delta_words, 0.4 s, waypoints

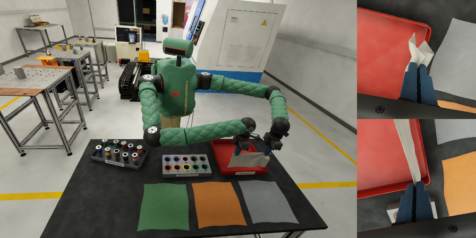R 405 716 734, 0 100 0, 9 0 -100, 2. L 598 717 751, -1 100 0, 9 0 -100, 2. Base. Camera 1747, 4 56 83, 100 -7 0

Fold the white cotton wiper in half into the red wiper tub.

R left 2 down 1 tipaway 0 close 2 L left 1 up 1 near 1 tipaway 0 close 2 B500500500
